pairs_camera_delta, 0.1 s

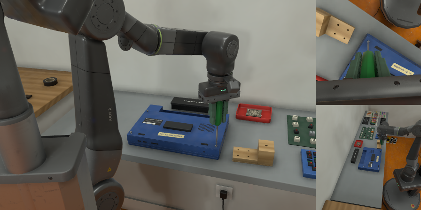R 180 42 900, 5 88 47, -95 18 -24, 24. Base. Camera 1438, -5 -88 -47

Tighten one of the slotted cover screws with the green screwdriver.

position x=+0 y=+0 z=+0 rotation rx=+1.6 ry=+24.4 rz=+12.6 grip=-24 | base forward=+0 left=+0 turn_left=+0.0
